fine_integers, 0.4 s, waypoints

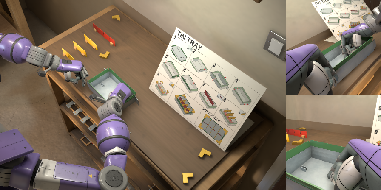R 586 -48 26, 13 58 -81, 97 10 22, 0, tips 21 44 80, 19 40 121, 6 44 74, -10 40 66. L 498 57 65, 10 -35 -93, -89 39 -24, 0, tips 21 -44 80, 17 -48 124, 6 -44 74, -10 -40 66. Base. Camera 96 -785 1184, 39 45 -80, 74 -67 -1
58563,-4826,2612,-17691,-20939,-7930,0,2110,4415,8017,1866,4031,12065,592,4355,7426,-1022,4002,6595,49827,5710,6451,15895,-25320,5432,0,2107,-4410,8019,1724,-4846,12417,592,-4382,7419,-1022,-4038,6606,0,0,0

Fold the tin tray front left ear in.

58138,-5041,201,-17859,-20898,-7453,0,2186,4402,8065,1864,3792,12023,569,4305,7420,-1023,4003,6586,50567,7400,5457,18199,-22447,5186,0,2091,-4461,7986,1675,-4841,12423,586,-4352,7460,-1024,-4038,6598,3,0,1
